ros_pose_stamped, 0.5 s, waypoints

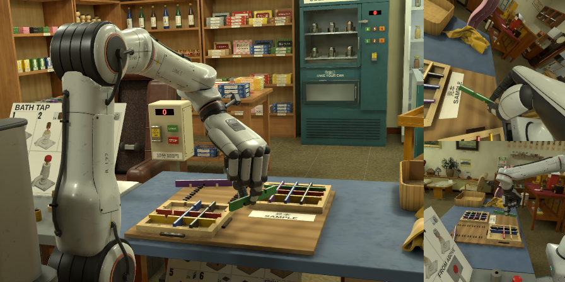R 486 -97 97, 0 -1 -100, -34 -94 1, 0, tips 21 52 176, 23 76 178, 9 62 93, -14 58 83, -30 58 74. Base. Camera -547 -558 464, 86 46 -21, 46 -89 -5
pose: {position: {x: 0.4857, y: -0.0972, z: 0.0965}, orientation: {x: 0.985, y: -0.172, z: -0.002, w: 0.004}}
gripper: {position: 0.0000}
thumb: {thumb_x: 0.0214, thumb_y: 0.0521, thumb_z: 0.1761}
index: {index_x: 0.0234, index_y: 0.0762, index_z: 0.1778}
middle: {middle_x: 0.0094, middle_y: 0.0616, middle_z: 0.0929}
ring: {ring_x: -0.0144, ring_y: 0.0582, ring_z: 0.0829}
little: {little_x: -0.0305, little_y: 0.0581, little_z: 0.0744}
base: {forward: 0.0000, left: 0.0000, turn_left: 0.000}

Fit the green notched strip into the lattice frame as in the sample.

pose: {position: {x: 0.4995, y: -0.0521, z: 0.1030}, orientation: {x: 0.992, y: 0.128, z: -0.001, w: -0.001}}
thumb: {thumb_x: 0.0223, thumb_y: 0.0572, thumb_z: 0.1746}
index: {index_x: 0.0242, index_y: 0.0709, index_z: 0.1760}
middle: {middle_x: 0.0093, middle_y: 0.0623, middle_z: 0.0915}
ring: {ring_x: -0.0148, ring_y: 0.0597, ring_z: 0.0820}
little: {little_x: -0.0297, little_y: 0.0579, little_z: 0.0743}
base: {forward: -0.0003, left: 0.0000, turn_left: 0.000}
